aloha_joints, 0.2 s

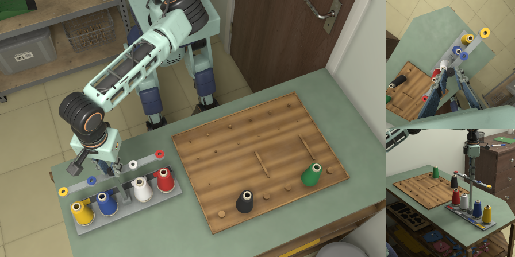R joints 4 58 -71 64 54 89 152, 530 -347 276, 1 0 -100, -55 -83 0, 23. Torso joints 406. Base. Camera 993 -283 1221, -45 17 -87, 38 93 -2
[0.062, 1.015, -1.241, 1.116, 0.939, 1.553, 2.651, 0.17, 0.406, 0.000, 0.000, 0.000]

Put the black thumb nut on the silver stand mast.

[0.069, 1.018, -1.238, 1.110, 0.941, 1.557, 2.656, 0.11, 0.406, 0.000, 0.000, 0.000]
